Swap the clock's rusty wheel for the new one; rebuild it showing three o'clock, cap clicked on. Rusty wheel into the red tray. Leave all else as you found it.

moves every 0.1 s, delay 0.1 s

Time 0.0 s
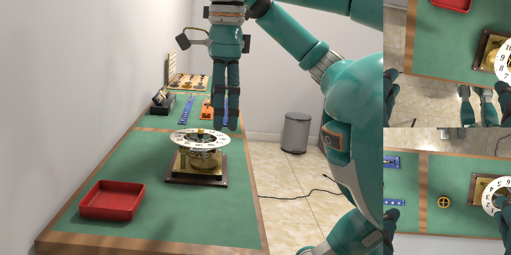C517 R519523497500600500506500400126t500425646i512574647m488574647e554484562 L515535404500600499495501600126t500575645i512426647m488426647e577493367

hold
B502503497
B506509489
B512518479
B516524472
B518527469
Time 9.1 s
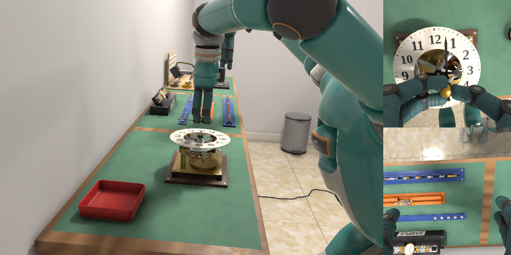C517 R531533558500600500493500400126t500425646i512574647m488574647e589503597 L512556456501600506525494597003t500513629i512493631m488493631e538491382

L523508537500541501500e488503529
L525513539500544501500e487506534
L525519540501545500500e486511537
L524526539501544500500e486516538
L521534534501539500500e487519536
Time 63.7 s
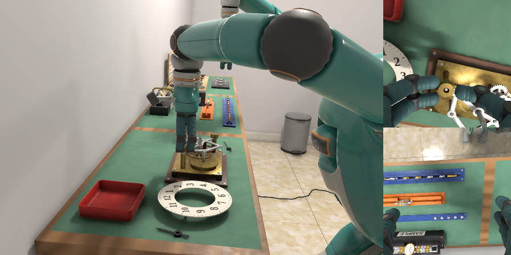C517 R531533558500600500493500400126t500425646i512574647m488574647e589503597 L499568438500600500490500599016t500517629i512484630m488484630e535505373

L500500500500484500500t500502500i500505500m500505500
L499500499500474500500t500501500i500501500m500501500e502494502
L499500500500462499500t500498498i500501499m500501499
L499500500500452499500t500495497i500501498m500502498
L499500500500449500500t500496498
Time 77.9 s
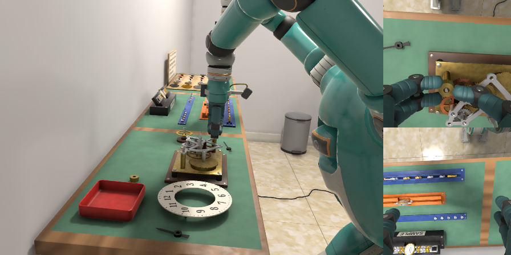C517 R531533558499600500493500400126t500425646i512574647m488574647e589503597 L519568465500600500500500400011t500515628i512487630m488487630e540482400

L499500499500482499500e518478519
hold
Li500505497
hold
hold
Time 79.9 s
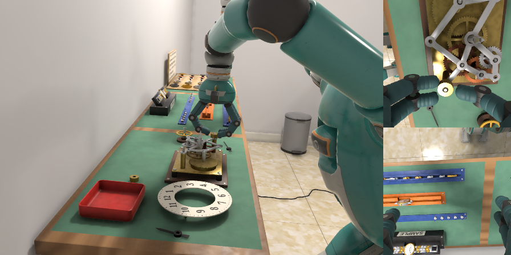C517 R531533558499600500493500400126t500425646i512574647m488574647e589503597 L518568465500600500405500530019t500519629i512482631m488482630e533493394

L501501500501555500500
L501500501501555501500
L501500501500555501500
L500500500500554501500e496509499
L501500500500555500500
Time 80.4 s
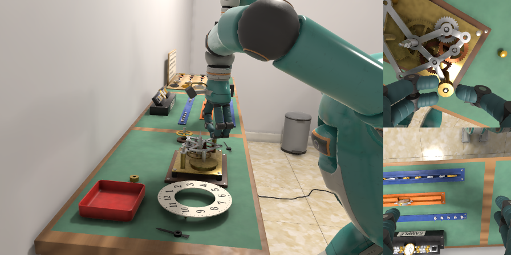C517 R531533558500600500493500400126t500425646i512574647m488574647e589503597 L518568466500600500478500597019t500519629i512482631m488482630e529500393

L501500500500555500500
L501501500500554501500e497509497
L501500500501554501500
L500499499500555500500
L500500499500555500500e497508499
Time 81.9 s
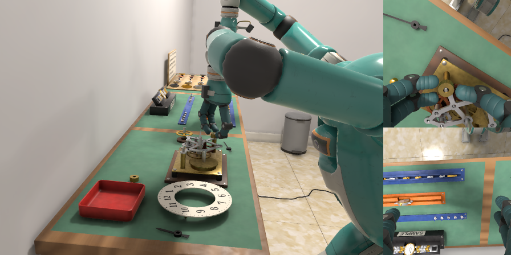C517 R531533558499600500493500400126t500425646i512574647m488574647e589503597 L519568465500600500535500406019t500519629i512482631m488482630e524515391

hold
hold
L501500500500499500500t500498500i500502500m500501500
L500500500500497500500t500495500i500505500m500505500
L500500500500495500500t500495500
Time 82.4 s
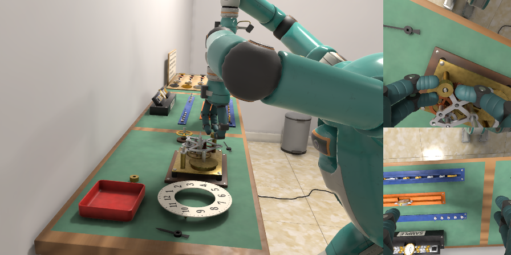C517 R531533558500600500493500400126t500425646i512574647m488574647e589503597 L519568465500600500526500404018t500518630i512483631m488483630e524516391

L500500500500491500500t500496500i500505500m500505500
L500500500500481500500t500502500i500500499m500505500
L500500500500471500500t500500499i500501499m500501499e502493500
L501500500500458500500t500497497i500503498m500502498
L501500500500447499500
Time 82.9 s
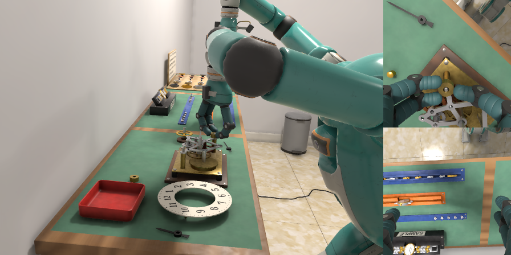C517 R531533558500600500493500400126t500425646i512574647m488574647e589503597 L519568465500600500559500420013t500516630i512486630m488487631e525515391

L500500501500442499500e503489501
L500500501499442499500m500503498
L500500501499442500500t500497499i500503499m500504498
L500500500500442500500e503491500
L500500500500442500500t500496499i500504499
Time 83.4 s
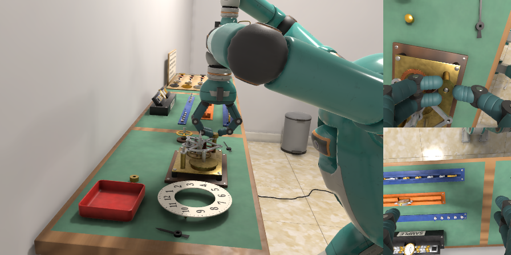C517 R531533558500600500493500400126t500425646i512574647m488574647e589503597 L519568465500600500599500516012t500515628i512487630m488486630e526510391

L500500500500442499500m500505498e504489500
L499500501500442499500
L499500500500442499500
L499500500500442500500e504489503
L499500500499442500500
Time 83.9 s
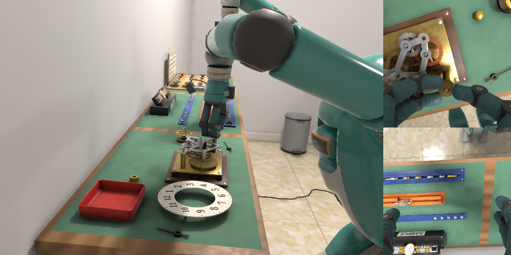C517 R531533558500600500493500400126t500425646i512574647m488574647e589503597 L519568466500600500531500595011t500515629i512487631m488487631e528505392

L499500500500442499500e505487503
L499500500500442499500
L499500500500442500500
L499500500500442500500e506488503
L499500500500442499500
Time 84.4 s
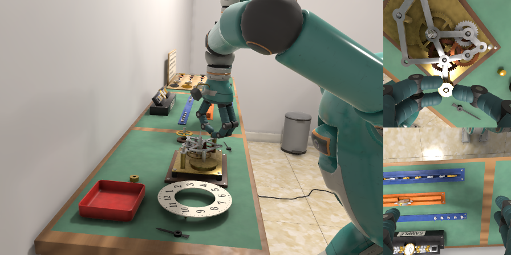C517 R531533558500600500493500400126t500425646i512574647m488574647e589503597 L518568466500600500429500570011t500515629i512487631m488486631e530498393

L499501500500442499500
L499501499499441500500e507486505
L499500499499441499500
L500500499500442499500
L500500499500442500500e509485506
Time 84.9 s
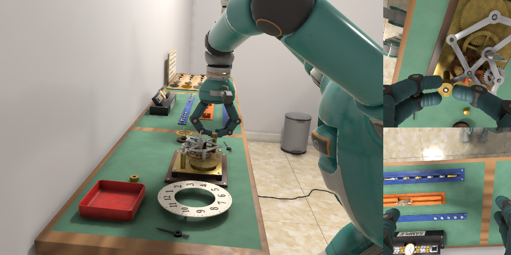C517 R531533558500600500493500400126t500425646i512574647m488574647e589503597 L518568465500600500405500468011t500515629i512486631m488486631e534491395

L500501500500442500500
L500501500500442500500
L500500500500441499500
L500500500500444499500e511484510
L500501500500457500500e513481513
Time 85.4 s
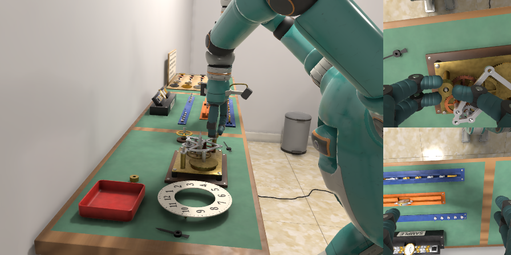C517 R531533558500600500493500400126t500425646i512574647m488574647e589503597 L519568465500600500486500401011t500515629i512487631m488486631e539483399

L500501500500472500500t500497499i500504497m500505496e519476520
L499501500500486500500e516481517
L499500500500496500500
hold
hold
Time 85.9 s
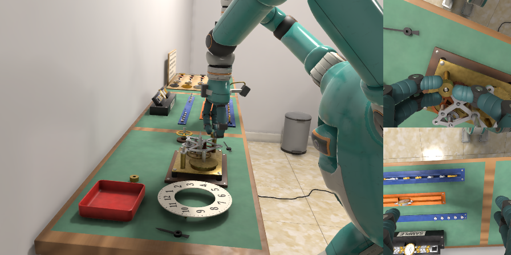C517 R531533558499600500493500400126t500425646i512574647m488574647e589503597 L519568465500600500522500403011t500515629i512487631m488486630e546474406

L499500500500502500500t500498500i500502499m500503499
L499500500500506500500t500501500i500501500m500501500
L499500500500516500500t500502500i500499500m500498500e491511490
L499501500500527500500t500503500i500497500m500497500e483520483
L499501500500539500500t500503500i500496500m500496500e482523483
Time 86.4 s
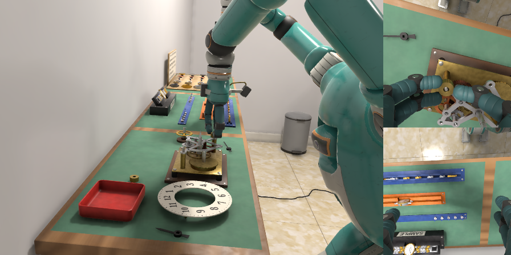C517 R531533558500600500493500400126t500425646i512574647m488574647e589503597 L519568465500600500505500400014t500516629i512486631m488486630e544476404

L500500500500549501500
L500500500500554501500t500501500m500498500
L500500500500555500500
L499500500500555500500
L499500501500554500500
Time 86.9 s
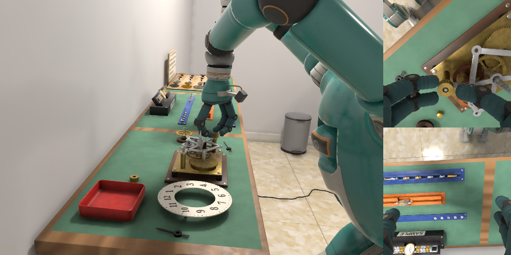C517 R531533558499600500493500400126t500425646i512574647m488574647e589503597 L518568465500600500422500438020t500519629i512482631m488482631e536487397

L500500501500554501500e494510496
L501500501500555501500
L501500501500555500500
L500501501500555500500
L500500500500555500500e495510497
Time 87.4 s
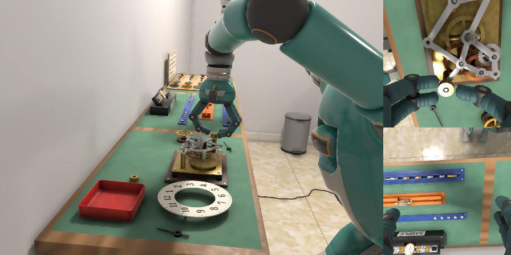C517 R531533558499600500493500400126t500425646i512574647m488574647e589503597 L518568466500600500407500536020t500519629i512482631m488482631e532494394

L501500500500554500500
L501500501501554501500
L500501500501555501500e496510497
L500500500500555500500
L501500500500555500500
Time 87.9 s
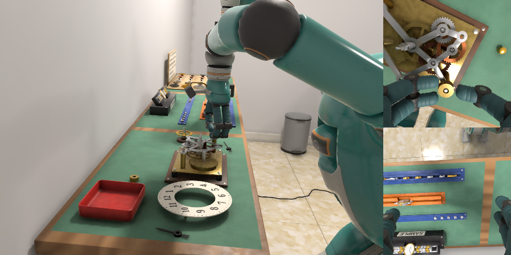C517 R531533558500600500493500400126t500425646i512574647m488574647e589503597 L518568466500600500484500599020t500519629i512482631m488482631e530500392

L501500501500554501500
L501500500500554501500e497508499
L501500499500555500500
L500500499500555500500
L500500499501554500500e497509499
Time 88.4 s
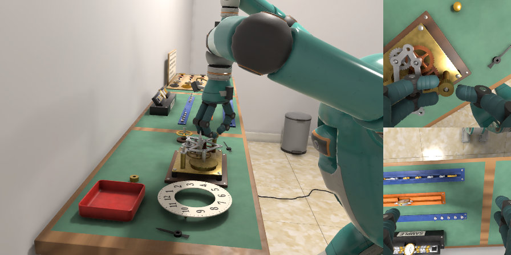C517 R531533558500600500493500400126t500425646i512574647m488574647e589503597 L519568466500600500577500564020t500519629i512482631m488482631e527506392

L501500500501555500500
L500500500500555501500
L500501499500555501500e497509501
L500500499500555500500
L500500499500554500500e498507499
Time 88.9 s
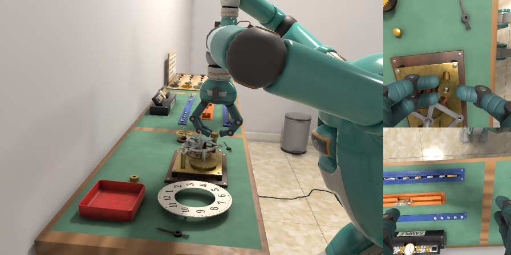C517 R531533558500600500493500400126t500425646i512574647m488574647e589503597 L519568465500600500594500466020t500519629i512482631m488482631e525511391

L499500500501554501500
L499500500501552501500
L500501500500541500500
L500500500500527500500e499503502
L500500500500514500500
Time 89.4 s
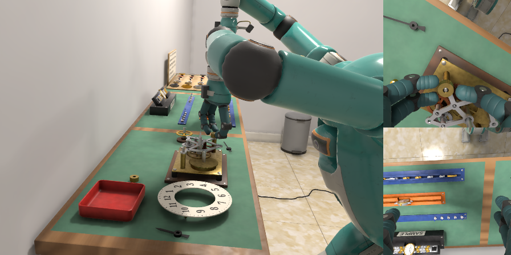C517 R531533558500600500493500400126t500425646i512574647m488574647e589503597 L519568465500600500533500406020t500519629i512482631m488482631e524516391

hold
hold
hold
L500500500500499500500t500495500i500505499m500504500
L500500500500497500500t500494500m500505500
L500500500500494500500i500505500m500505500
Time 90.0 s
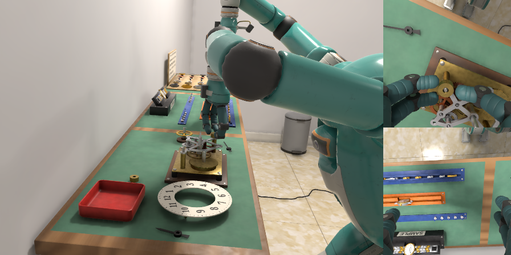C517 R531533558499600500493500400126t500425646i512574647m488574647e589503597 L519568465500600500526500403018t500518629i512483631m488483631e524516391

L500499500500491500500t500502500i500505500m500505500
L500500500500482500500t500501499i500501499m500501499
L500500500500471500500t500498498i500502498m500502498e502493499
L500500500499458500500t500495498i500502498m500503498
L500500500499447499500t500496499i500501499m500502499
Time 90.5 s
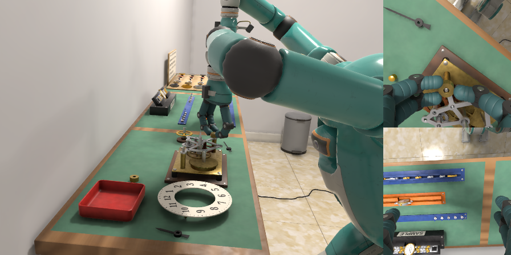C517 R531533558500600500493500400126t500425646i512574647m488574647e589503597 L519568465500600500552500415013t500516629i512487631m488486631e525515391

L500500500500443499500i500502499e503490500
L500500500500441500500
L500500500500442500500i500503498m500503498
L500500500500442499500t500497498m500504498e503491501
L500500500500442499500t500496498
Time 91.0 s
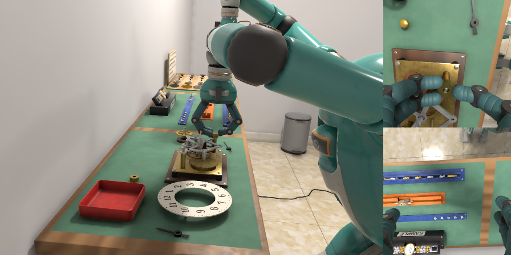C517 R531533558500600500493500400126t500425646i512574647m488574647e589503597 L519568465500600500600500504012t500515629i512487631m488486631e526510391

L500500500500442500500e504489501
L500500500500441500500
L499500500500442499500e504489502
L499500500500442499500
L499500500500442500500
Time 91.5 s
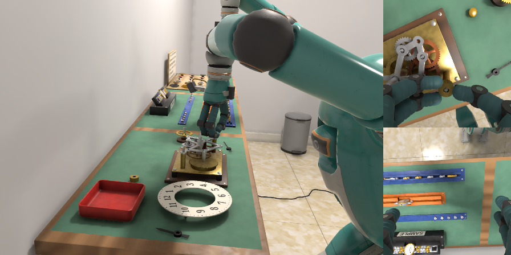C517 R531533558500600500493500400126t500425646i512574647m488574647e589503597 L519568466500600500541500591012t500515629i512487630m488486631e528504392

L499500500500442499500e505488503
L499500500500442499500
L499500500499441500500
L499500500499442500500e506486504
L499500500500442499500
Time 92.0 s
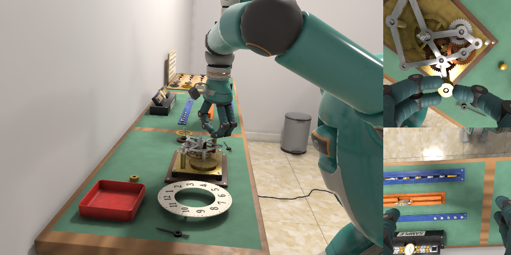C517 R531533558500600500493500400126t500425646i512574647m488574647e589503597 L518568466500600500437500578012t500515629i512487630m488486631e530498393

L499500500500442499500
L500500499500442500500
L500500499500441500500e508485505
L500500500500442500500
L500500500500442499500
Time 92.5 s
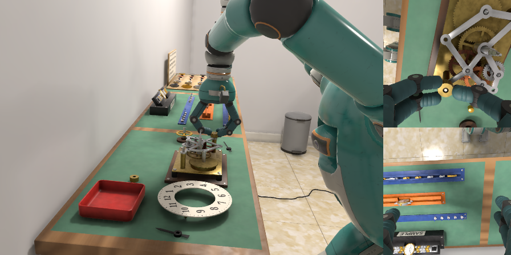C517 R531533558500600500493500400126t500425646i512574647m488574647e589503597 L518568465500600500402500479012t500515629i512486630m488486631e534491395

L500500500500442499500e509486507
L500500500500442499500
L500500500500441500500
L500500500499444500500
L500500500500457499500e513482514
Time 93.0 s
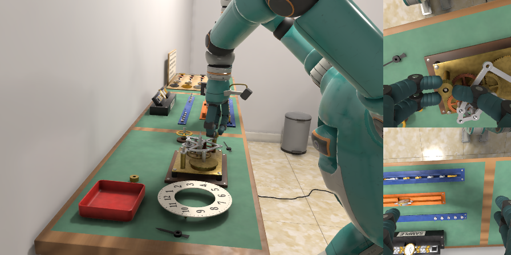C517 R531533558500600500493500400126t500425646i512574647m488574647e589503597 L519568465500600500475500403012t500515629i512486630m488486631e539483398

L500500500500472499500e519476520
L499500500500485500500e516481517
Lt500498499i500504498m500505497
hold
hold
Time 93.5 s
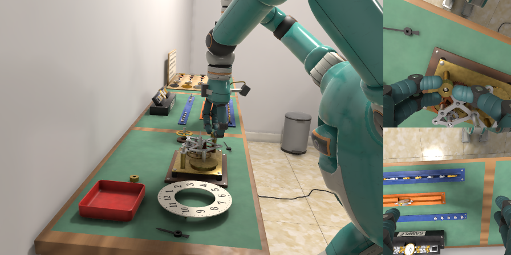C517 R531533558499600500493500400126t500425646i512574647m488574647e589503597 L519568465500600500523500403012t500515629i512486630m488486631e546474406

L499500500500503500500t500499500i500502499m500502499
L499500500500506500500t500499500i500499500m500500501
L499500500500516500500t500501500i500498500m500498500e490511490
L499500500500527500500t500503500i500497500m500496500e482521482
L499501500500540500500i500497500
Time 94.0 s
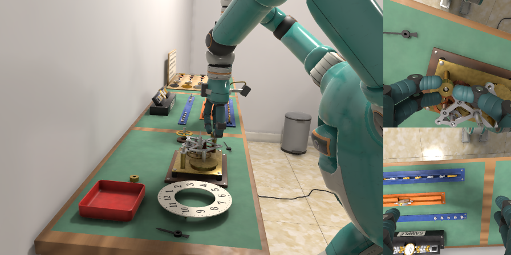C517 R531533558499600500493500400126t500425646i512574647m488574647e589503597 L519568465500600500511500401013t500516629i512486630m488486631e544476404

L499501500500550500500
L500500500500554501500t500501500
L500500500500554501500i500499500m500499500
L500500500500555500500
L499500501500555500500
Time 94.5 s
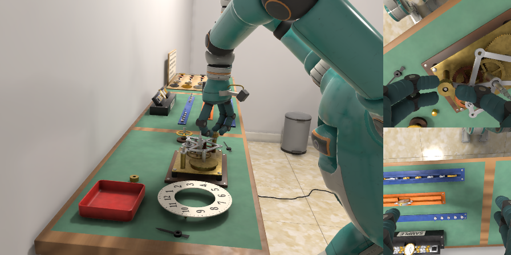C517 R531533558499600500493500400126t500425646i512574647m488574647e589503597 L518568465500600500429500430019t500518629i512483630m488482631e537486397

L499500501500554500500t500501501
L500500501500554500500
L501500501501555501500e494512496
L501501500501555501500
L501501500500554501500
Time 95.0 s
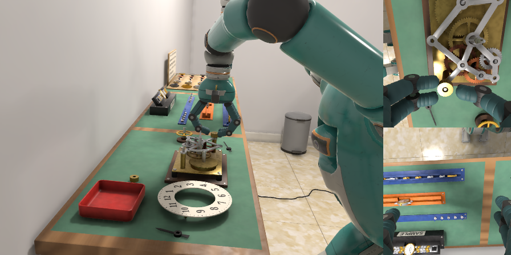C517 R531533558500600500493500400126t500425646i512574647m488574647e589503597 L518568466500600500404500526020t500519630i512482630m488482631e532494394

L500500501500554500500e495510499
L500500501500555500500
L501500500500555501500
L501500500500554501500e496509498
L501500500500554500500
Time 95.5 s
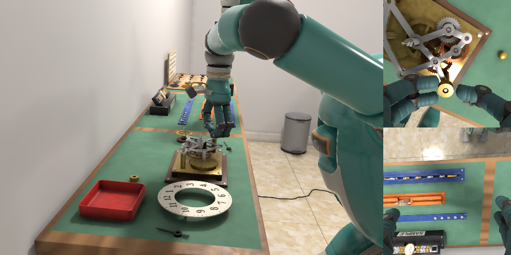C517 R531533558500600500493500400126t500425646i512574647m488574647e589503597 L518568466500600500474500597020t500519630i512482630m488482631e529500392

L501500500500555500500
L501501500500555500500e497508498
L501500500500554501500
L500500500501555501500
L500500499501555500500
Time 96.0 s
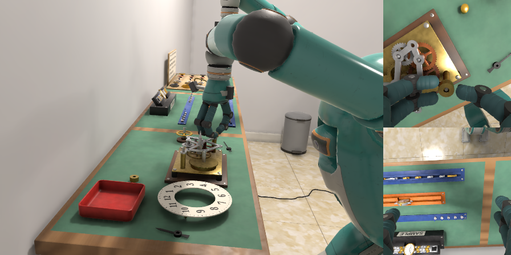C517 R531533558500600500493500400126t500425646i512574647m488574647e589503597 L519568466500600500570500572020t500519630i512482630m488482631e527505392

L500500499500555500500e497509499
L500500499500554501500
L500500500500554501500
L500500499500555500500e498507499
L500500499500555500500
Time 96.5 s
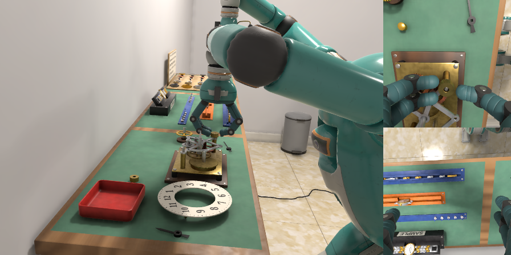C517 R531533558499600500493500400126t500425646i512574647m488574647e589503597 L519568465500600500597500477020t500519630i512482630m488482631e525511391

L500500500500555501500
L500500500500552501500
L499500500500540500500e499504499
L499501499500527500500
L500500500500514500500
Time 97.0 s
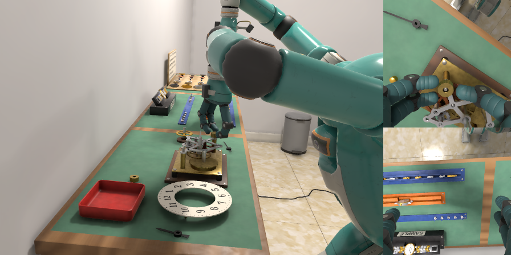C517 R531533558500600500493500400126t500425646i512574647m488574647e589503597 L519568465500600500537500407020t500519630i512482630m488482631e524515391

hold
hold
hold
L500500500500499500500t500495500i500505500m500505500
L500500500500497500500
L500500500500495500500t500495500i500505500m500505500
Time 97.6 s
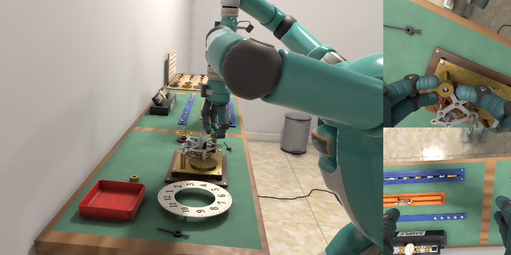C517 R531533558500600500493500400126t500425646i512574647m488574647e589503597 L519568465500600500526500403018t500518630i512483630m488483631e524516391

L500500500500491500500t500501500i500505500m500505500
L500500500500481500500t500500499i500501499m500501499
L500500500500471500500t500498497i500502498m500502498
L500500499500458499500t500495497i500502498m500503497e502494499
L500500500500447499500m500504498
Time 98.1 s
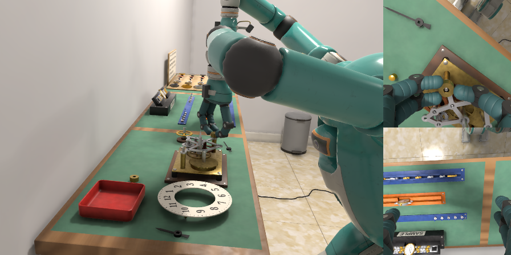C517 R531533558500600500493500400126t500425646i512574647m488574647e589503597 L519568465500600500553500415012t500516629i512487630m488486631e524515391

L500500500500443500500i500503498e503490500
L500500500500442500500i500504498m500505498
L500500500500442499500e503490501
L500500500500441499500
L500500500499441499500e504487503
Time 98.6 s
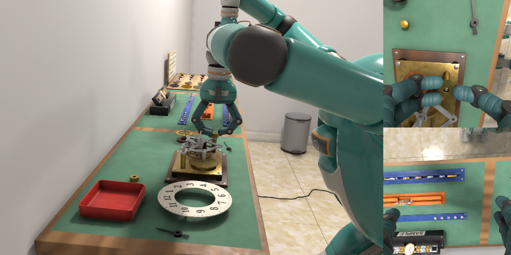C517 R531533558500600500493500400126t500425646i512574647m488574647e589503597 L519568465500600500600500504011t500515629i512487630m488487631e526510391

L500500500500443499500
L500500501500442500500
L500500500500442500500
L500500500500441499500e505487502
L499500501500442499500
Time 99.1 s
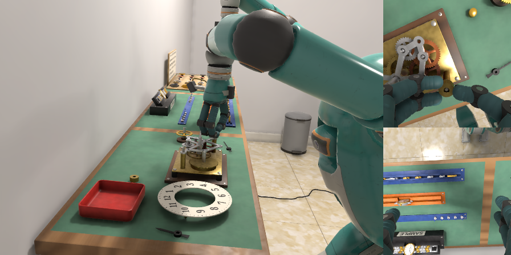C517 R531533558500600500493500400126t500425646i512574647m488574647e589503597 L519568466500600500541500591011t500515629i512487630m488487631e528504392

L499500500500442499500
L499500500500442500500
L499500500499441500500e506486504
L499500500499441499500
L499500500500442499500
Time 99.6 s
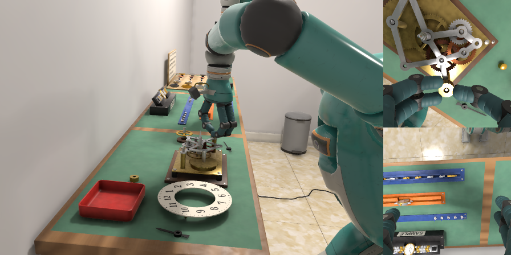C517 R531533558500600500493500400126t500425646i512574647m488574647e589503597 L518568465500600500437500578011t500515629i512487630m488487631e531498393

L499500500500441500500e507486504
L499500500500442500500
L499500500500442500500
L499500500500442499500
L499500499500442499500e509485507
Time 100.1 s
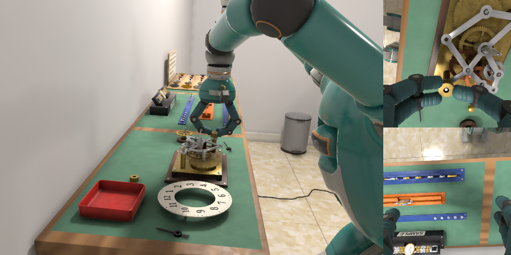C517 R531533558499600500493500400126t500425646i512574647m488574647e589503597 L518568465500600500402500479011t500515629i512487630m488487631e534491395

L499500500500442500500
L500500500499441500500
L500500500500441499500
L500500500500444499500
L500500500500457500500e513482513
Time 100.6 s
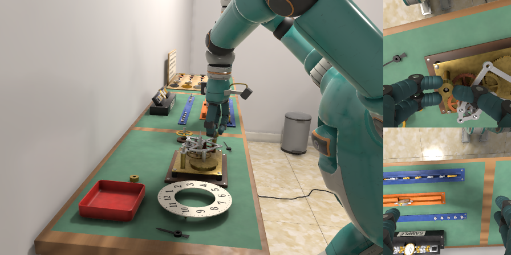C517 R531533558500600500493500400126t500425646i512574647m488574647e589503597 L519568465500600500475500403011t500515629i512487630m488487631e539483399

L500500500500472500500e520474521
L499500500500486500500e516481517
hold
hold
hold
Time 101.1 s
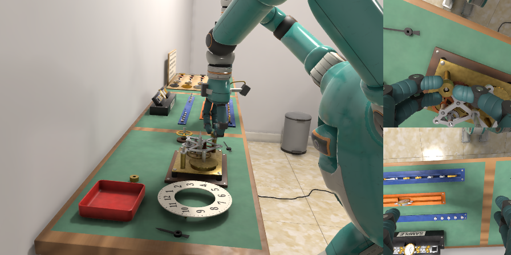C517 R531533558500600500493500400126t500425646i512574647m488574647e589503597 L519568465500600500522500403011t500515629i512487630m488487631e546474405

L499500499500502500500t500498500i500502499m500503499
L499500499500506500500t500500499i500501500m500501500
L499500500500517500500t500502500i500499500m500498500e490511491
L499501500500529500500t500503500i500497500m500497500e482521483
L499501500500542500500t500503500i500496500m500496500e481524482
